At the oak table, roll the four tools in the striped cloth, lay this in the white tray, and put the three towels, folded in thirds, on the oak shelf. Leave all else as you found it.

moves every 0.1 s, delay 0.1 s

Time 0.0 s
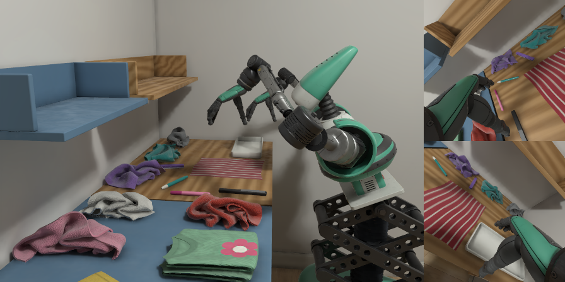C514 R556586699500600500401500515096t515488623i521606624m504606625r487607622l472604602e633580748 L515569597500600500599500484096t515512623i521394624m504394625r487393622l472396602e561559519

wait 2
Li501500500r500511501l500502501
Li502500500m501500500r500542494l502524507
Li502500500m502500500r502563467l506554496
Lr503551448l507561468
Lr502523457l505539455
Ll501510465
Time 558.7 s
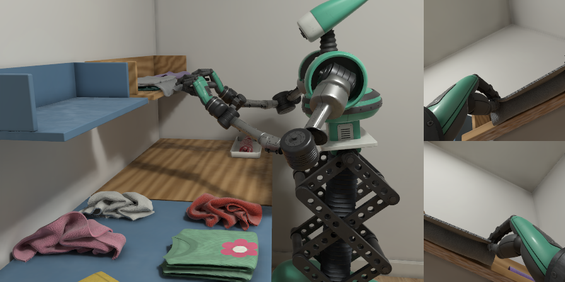C514 R480538669401502488498400500000t515537625i523550625m506552628r490543556l478542551e588572735 L472537615409502542502600500000t513458625i522448626m506448627r490457556l478458551e562576525

R495475501502500484500e491475511 L494474500493500486500
R491476501502500484500e487472509 L491475500493500485500
R489477502502500484500e486470508 L489476500493500485500
R489476502502500484500e485466506 L488476500494499485500
R489477502502500483500 L487477500493499485500
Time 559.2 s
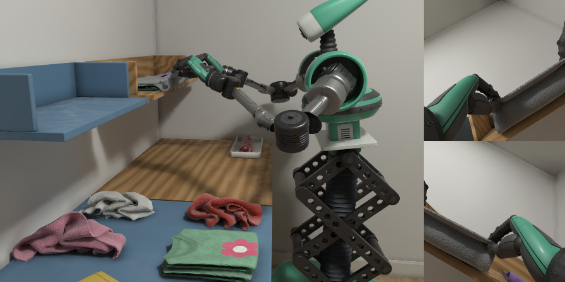C514 R477526670405530488470405496000t516537625i523550625m506552627r490543556l478542551e583560740 L469525616413530540527595487000t513458625i522448626m506448627r490457556l478458551e555562520

R487478503502500483500 L486478501493500485500
R484482503502500484500 L483481501493500485500
R480484504503500484500 L480484501493499485500
R478486504503500483500 L477486502493499485500
R477487504502500483500 L476487503494500485500
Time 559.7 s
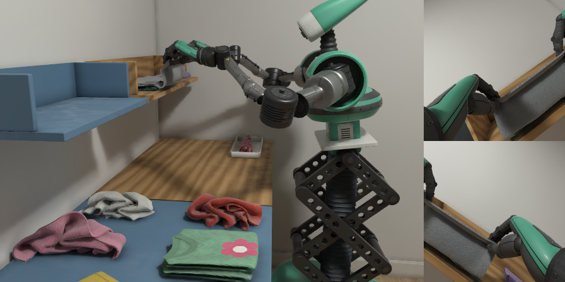C514 R470519671416553489447415493000t516537625i524550626m506552627r490543556l478542551e574544739 L462517617423554535549584477000t513458625i522448626m506447627r490457556l478458551e546545523

R476489505502500484500 L475488503494500485500
R476491505502500485500 L475491502493500486500
R476494504502501485500 L475495502493499486500
R475499504502501485500e482479481 L475499502494499487500
R475503504502500486500e483481480 L475503503494500488500
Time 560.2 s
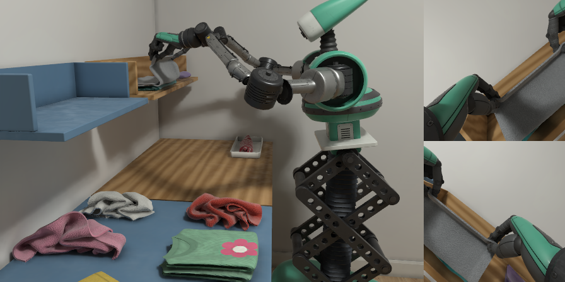C514 R458514672434575491426434490000t516538625i524550626m506551627r490543556l478542551e564532732 L450514618440575528568566468000t513458625i522448626m506447627r490457556l478458551e536534534

R475505505502500487500 L475505503494500488500
R476507505502500488500 L476507502495499489500
R478511504502501489500 L478511502495499490500
R480514504501501490500 L480514502496500491500
R483514503501500492500 L483514501496500492500
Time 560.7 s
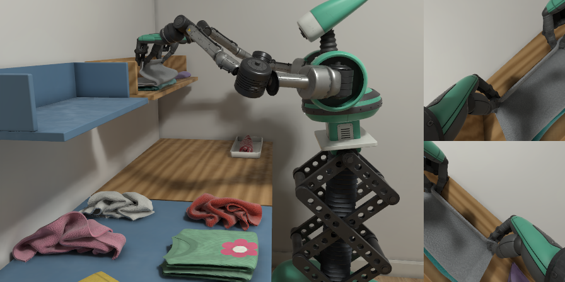C514 R446519674455589494412455488000t517538625i524551626m506551627r490543556l478542551e555525720 L437518621459589519581546463000t513458625i522447626m506447627r490457556l478458551e530527547

R487512503501500494500 L486513500497499494500
R491508503501501496500 L491508500498499497500
R495504502501501497500 L495504500499499498500
L498501499499500499500
hold
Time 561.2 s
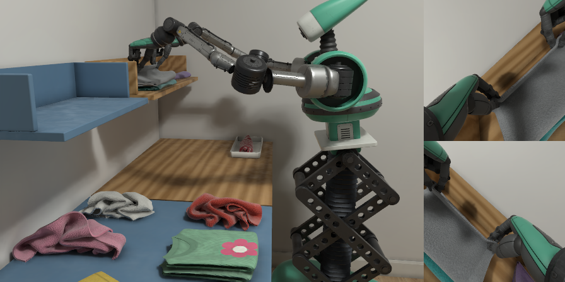C514 R441524675463593495408463488000t517538625i524551626m506551627r490543556l478542551e551523713 L432523621466593516584537461000t513457625i522447626m506447627r490457556l478458551e528525556

hold
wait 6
R499501502 L499500499
R498502502 L498501499
R496504502500500498500 L496503500499499498500
R494506501501500497500 L494505500498499497500
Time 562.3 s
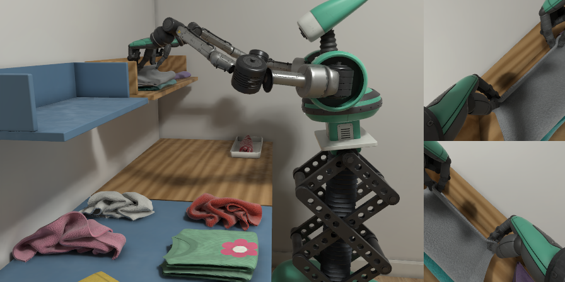C514 R440524675463593495408462488000t517538625i524551626m506551627r490543556l478542551e551523712 L432523621466593516584538461000t513457625i522447626m506447627r490457556l478458551e528525556

R492507501501500496500 L492506501498500497500
R492507501501501496500 L492507501498500497500
R493507501500501496500 L493506501498500497500
R494506501500500497500 L494505501498500497500
R496504501501500498500 L496504500499500498500
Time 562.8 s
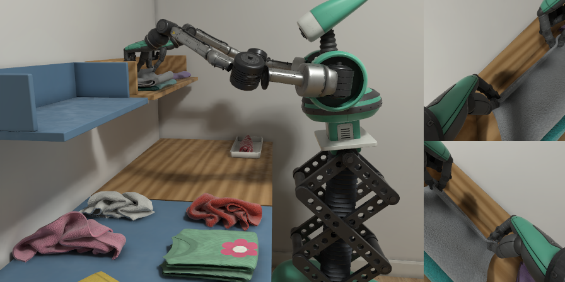C514 R436528675470595496406469488000t517538625i524551626m506551627r490543556l478542551e549521706 L428527622472595513586531460000t513457625i522447626m506447627r490457556l478458551e527523563

R497502500 L498502500
hold
R500500500500500500500
hold
L500500500
hold
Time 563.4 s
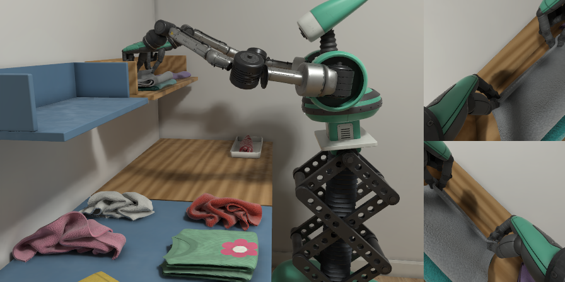C514 R435529675471596497405471488000t517538625i524551626m506551627r490543556l478542551e548521703 L427528622473595512587530460000t513457625i522447626m506447627r490457556l478458551e527523565

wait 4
R500499501t502535482i495484492m498481488r500500501 Lt506467483i497517492m498518488r500500501
R499499501t500519492i498495497m500494494r500498502l501499503 L499499500t504484492i499506496m499507493r500501502l501501502
R497498500500500501500t498497498i499510500m500510498r500498506l501497505 L497499500t502506498i501491499m500492497r500502506l500501504
R495498500500500502500t496487500i498514500m500518500l501498507 L495498500501500501500t502517500i501484500m500487498l500502505
R495499501500500503500t497484500i499514499m499517500 L495498501501500502500t501519501i500487500m500487499r500501507
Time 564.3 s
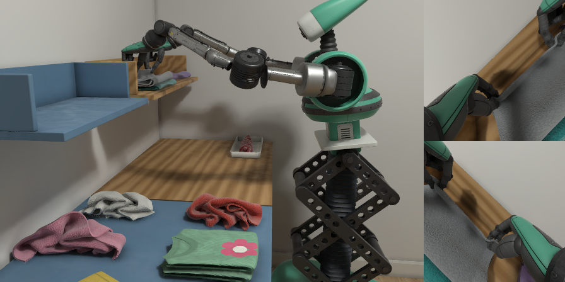C514 R435529675470595496405470488000t518540624i525555626m507552625r490541559l479540554e547521702 L426528622473595512587530460000t514457623i523444625m506444626r490459558l479459553e527522566

R495498501499500503500t498488501m500510500r500500502l500500504 L494498501501500503500l500500502
R495497501499500503500t500496500i499503500m500502500r500500502l500500502 L495497501501500504500t500504501i500499500m500497501r500501503l501500502
R495496501500500504500r500500502 L495496501502500504500r500500502
R496495501500500505500t500501500i500499500m500499500r500500502 L496496500502500504500t500499500m500501500r500500501l500500502
R496495501499500504500r500500502 L497495500502500504500l500500502
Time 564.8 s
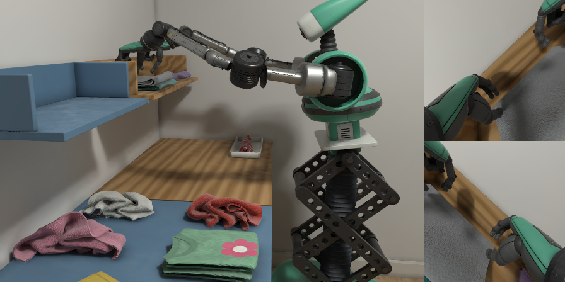C514 R431528676465594496407465488028t515525624i523568625m506568626r490540564l479539559e547521702 L423526623468594514585535461028t515475625i523432626m506431626r490460566l479461558e527523567

R498494501499500504500 L498494500502500504500
R500494499500500504500 L499493500502500504500
R501493500500500504500 L500493500502500503500e501498493
R501493500499500504500 L502493500501500503500
R501493500499500504500 L502492500501500503500
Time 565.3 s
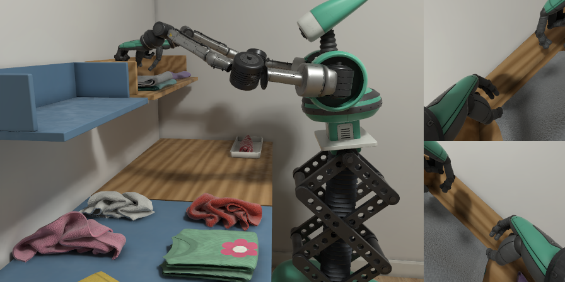C514 R430525676458591495410458488027t515526624i524568625m506567625r490540566l479539560e548522704 L422524623462591518582542462027t515474624i524432626m506432625r490460566l478461560e527523565

R501493500500500503500 L501493500501500503500
R501493500500500503500e503497505 L501494500502500503500
R501493500499500503500 L501494499502500503500
R502495500 L501495499
R501498500500500501500 L501498500500500501500
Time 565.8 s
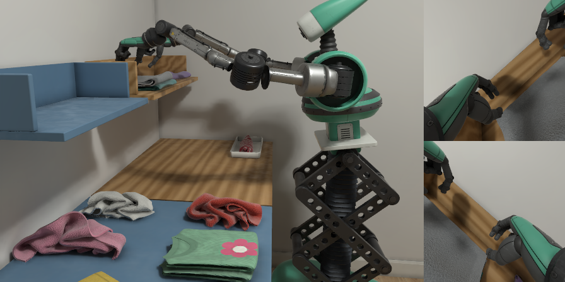C514 R430522676453588494412453489027t515526624i524568625m506567625r490540566l479539560e549522707 L422520623457588520580547463027t515474624i524432626m506432625r490460566l478461560e527523561

hold
hold
L500499500
hold
R501499500t500497500i500503500m500503500 Lt500503500i500497500m500497500
R503499500t500492500i500508500m500509500 L502499499t500508500i500492500m500492500
